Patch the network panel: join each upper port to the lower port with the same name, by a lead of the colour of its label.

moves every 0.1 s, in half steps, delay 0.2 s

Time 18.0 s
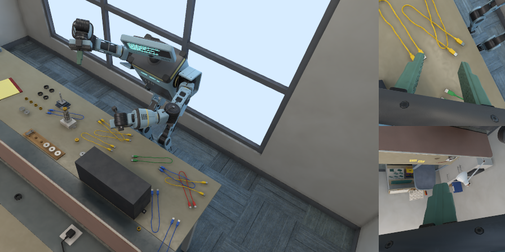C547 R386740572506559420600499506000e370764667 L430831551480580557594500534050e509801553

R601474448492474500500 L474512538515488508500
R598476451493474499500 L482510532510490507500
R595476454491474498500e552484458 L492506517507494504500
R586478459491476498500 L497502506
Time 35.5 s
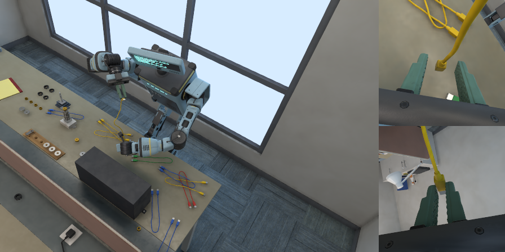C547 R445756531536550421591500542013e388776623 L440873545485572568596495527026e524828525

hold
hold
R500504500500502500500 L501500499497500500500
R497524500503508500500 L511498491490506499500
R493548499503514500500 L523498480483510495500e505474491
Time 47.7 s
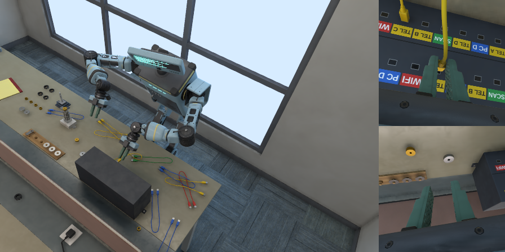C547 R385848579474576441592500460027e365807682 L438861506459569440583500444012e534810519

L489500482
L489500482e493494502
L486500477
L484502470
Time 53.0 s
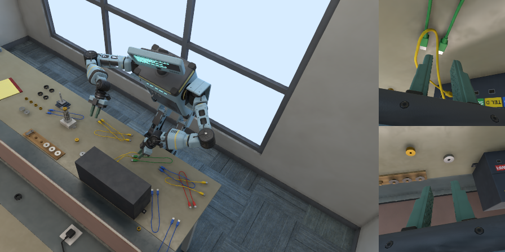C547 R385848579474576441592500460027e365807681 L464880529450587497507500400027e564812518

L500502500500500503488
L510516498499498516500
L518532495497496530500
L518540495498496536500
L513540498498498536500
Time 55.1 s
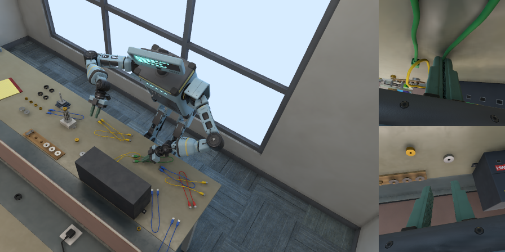C547 R385848579474576441592500460027e365807681 L472892528428569493509500400001e583824525

L525500499
L517500499500500500523
L508500500
hold
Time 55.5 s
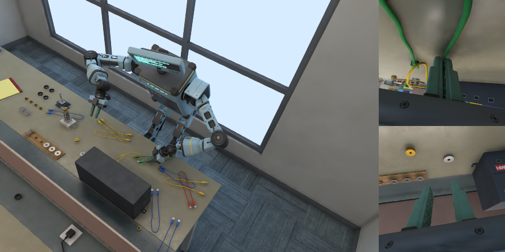C547 R385848579474576441592500460027e365807681 L478892528428569493509500400001e588823527

hold
L500496500500500497504
L499476499501500484500
L494452500503502470500e465448473
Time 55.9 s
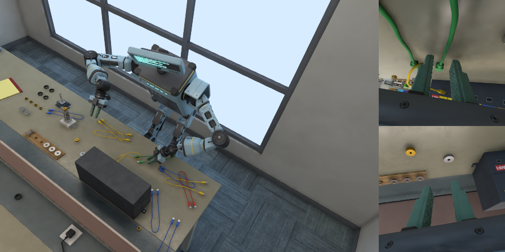C547 R385848579474576441592500460027e365807681 L479892528428569493509500400028e588822527

L486446501504504463500e444436466
L480450501502504464500
L486470501502502477500
L494490500
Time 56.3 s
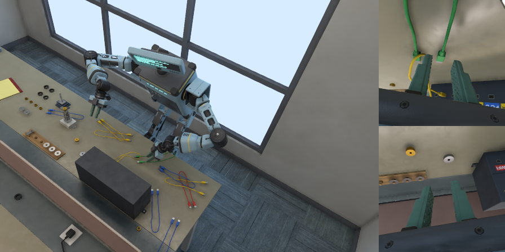C547 R385848579474576441592500460027e365807681 L477882528445583496508500400028e578811521

hold
hold
L481516494498496517500
L464534492496492531500
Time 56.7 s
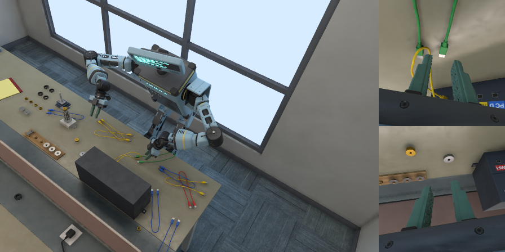C547 R385848579474576441592500460027e365807681 L475880528450587496507500400028e576810520

L464544492498492536500
R500500500 L470544494498494536500
L486540498498496523500
L497532500
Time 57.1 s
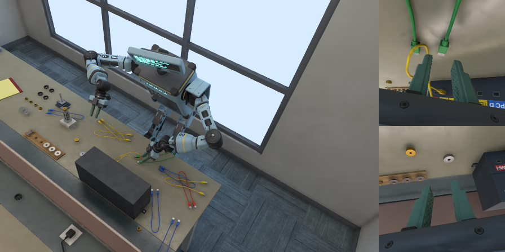C547 R385848579474576441592500460027e365807682 L469887526433574492512500401028e577821523

L500518500
hold
hold
L500500500500500500472
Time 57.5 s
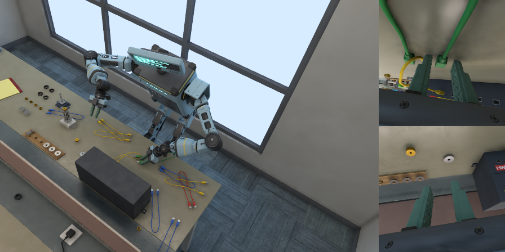C547 R385848579474576441592500460027e365807682 L468893526429570491513500401028e578825524

hold
hold
hold
R499500499501500499523 L500498500
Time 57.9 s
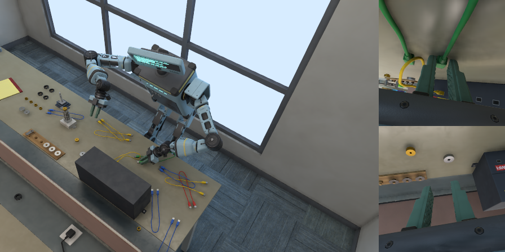C547 R385848579474576441592500460027e365807682 L468893526429570491513500401013e578825524

R495496493508506497500 L500480500
R494490486514514494500e498480455 L500456500
R499486477518518492500 L500432500
R506486473521520489500 L500416500
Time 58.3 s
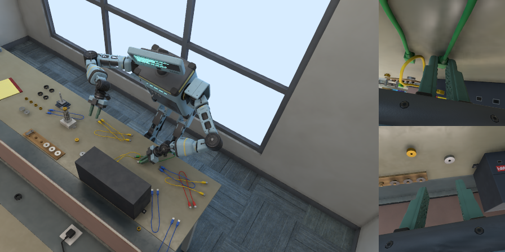C547 R384847578474579445590500457050e365805677 L468890526429570491513500401013e579823523

R516490471522522488500 L500402500499500501500e514446496
R521492471523524486500 L497392500499502504500e517444499
R527492470522524485500 L497390500500504503500e516444501
R531494472520522483500 L499390501500504503500e516448503
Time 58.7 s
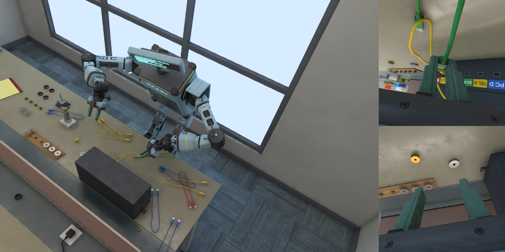C547 R386845572475589462583500444050e366801660 L468870526428569490513500401013e582812523

R533496473520522483500 L499390501499504504500e516456506
R534494471519524482500 L499390499499506504500e513456506
R535496473517524481500 L499392499500506506500e513460506
R535496473517522481500e514498467 L497390500500504506500e507462507
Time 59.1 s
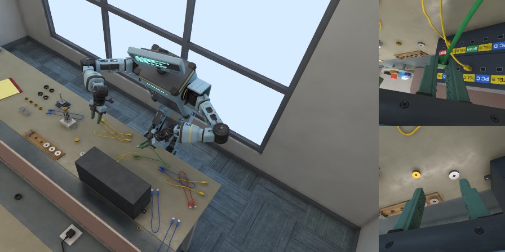C547 R393843566482597481571500430050e370798644 L468845527426567492510499401013e585801524

R538494473515522481500e527498443 L497388500500504506500
R540496471516522479500e528502445 L497390500499504504500
R540496471514522478500 L499390499499504504500
R538498473514524478500 L499390499500504506500
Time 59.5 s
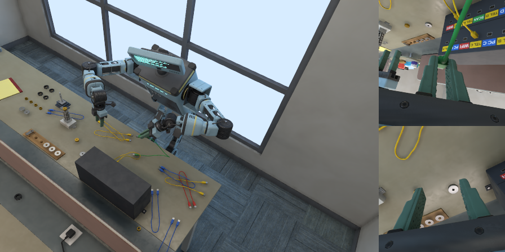C547 R402842560495600496558500418050e376798631 L467821527423564495506500400013e586793525

R541498472513524477500 L499392501500504506500
R541496472510522477500 L499390501499504504500e485462502
R541496472510522477500 L497390500500504506500e483458504
R542498471509524475500 L496390502500504506500e479460502
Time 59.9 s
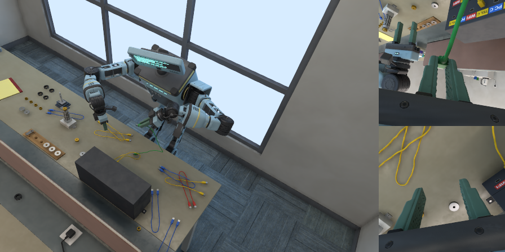C547 R411841554514599506542500409050e382800622 L467796527421561497503500400013e584785526

R544498472507524474500 L494390500500504506500e472462501
R544498472507522474500 L493390502499504504500e463458502
R545498474506522476500 L485392505499504504500e458452505
R547500475504524474500 L475392510500504506500
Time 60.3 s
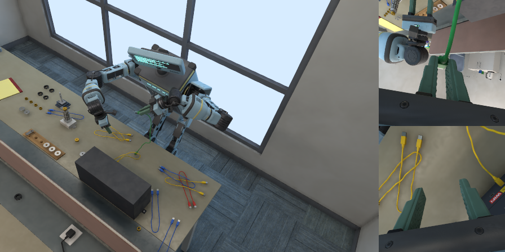C547 R420840548534594509526500403050e386803616 L467772527418558500500500400013e578776526

R546504476503524473500 L461398513500504506500e432458501
R546504479502522474500 L446408518500504506500e419458503
R544508484502522474500 L426428525500504506500e416458510
R543508491499522475500 L415446531500504506500e417460517
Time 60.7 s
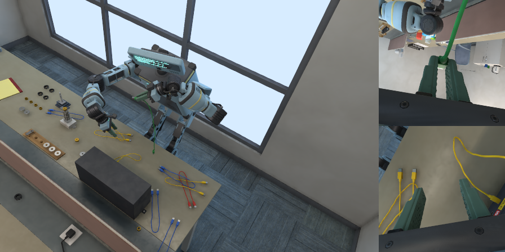C547 R431841542553585505509500400050e388808614 L460748530416555503496500400013e563766527

R535506494498518479500 L410470534500504506500e423470517
R527504494498516482500 L414486533500504506500e431480513
R514504496499510489500 L428496526499502504500
L446500518499502504500
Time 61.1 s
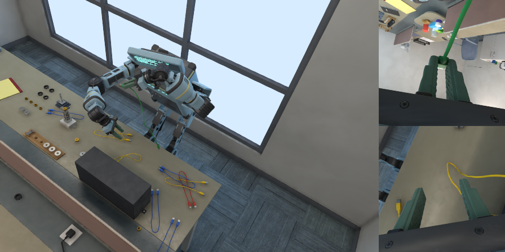C547 R439842540567574496494500400050e387815617 L441739537415552507492500400013e545759531

L471502511
hold
hold
hold
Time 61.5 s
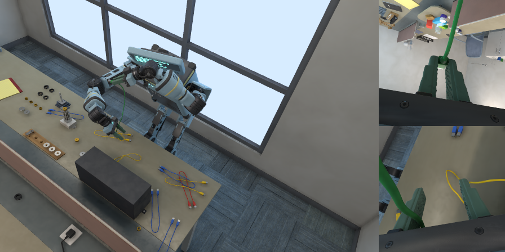C547 R440842540569572494491500400050e386816618 L431738541414550507491500400013e539758532

hold
B500501500
B500507500
B500515501
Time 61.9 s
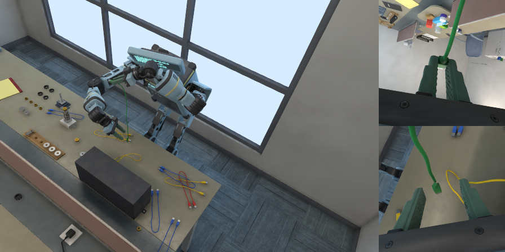C547 R440842540569572494491500400050e386816618 L432738541414550507491500400013e540758532

B500523501
B500528501
B500529501
B500528501
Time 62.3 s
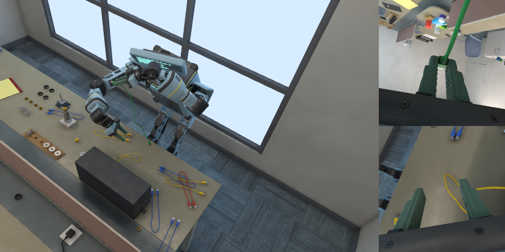C547 R446842535569572494491500400050e394816612 L438738536414550507491500400013e547758527

B500523501
B500517501
B500509500
hold
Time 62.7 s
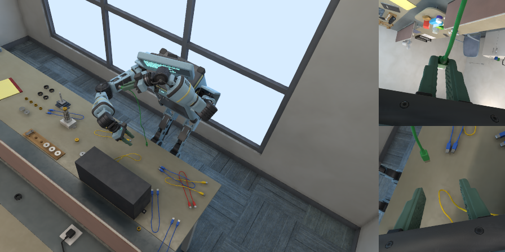C547 R457842528569572494491500400050e403816606 L448738529414550507492500400013e556758521

hold
hold
hold
hold
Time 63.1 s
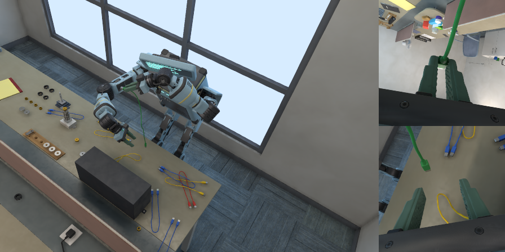C547 R457842528569572494491500400050e403816606 L448738529414550507492500400013e557758520

hold
hold
hold
hold
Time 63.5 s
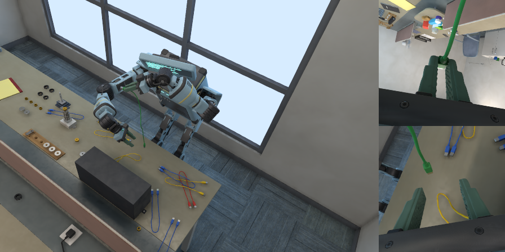C547 R457842528569572494491500400050e403816606 L449738529414550507492500400013e557758520

hold
hold
hold
hold
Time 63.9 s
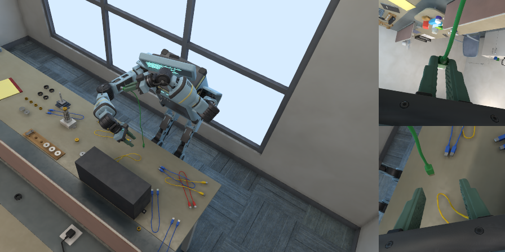C547 R457842528569572494491500400050e403816606 L449738528414550507492500400013e557758520

hold
hold
hold
hold
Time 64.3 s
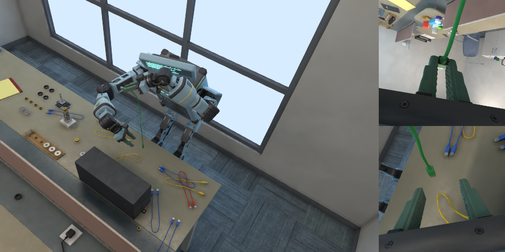C547 R457842528569572494491500400050e403816606 L449738529414550507492500400013e557758520

hold
hold
hold
hold
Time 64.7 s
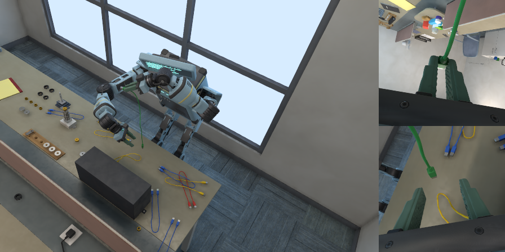C547 R457842528569572494491500400050e403816606 L449738529414550507492500400013e557758520

hold
hold
hold
hold
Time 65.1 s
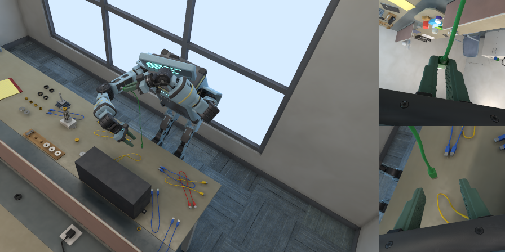C547 R457842528569572494491500400050e403816606 L449738529414550507492500400013e557758520

hold
hold
hold
hold
hold
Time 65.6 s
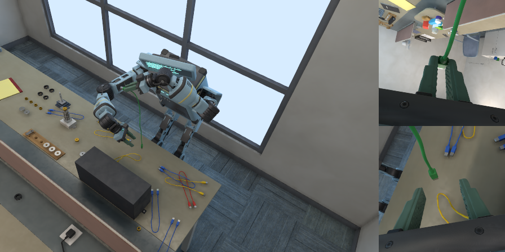C547 R457842528569572494491500400050e403816606 L449738529414550507492500400013e557758520

R523520507501492499500
R546540515504484498500
R555548517504480498500
R549546515504482498500
R529528507504490498500
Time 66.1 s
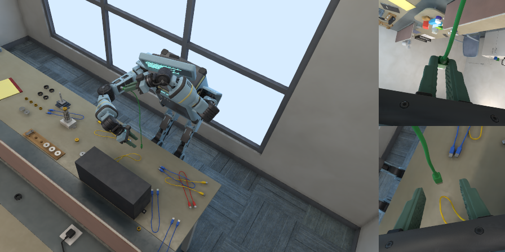C547 R464848530570572501499502400050e406820603 L449738529414550507492500400013e557758520

R510510501
R500500500
R499500501500500500460
R500500500500500500460
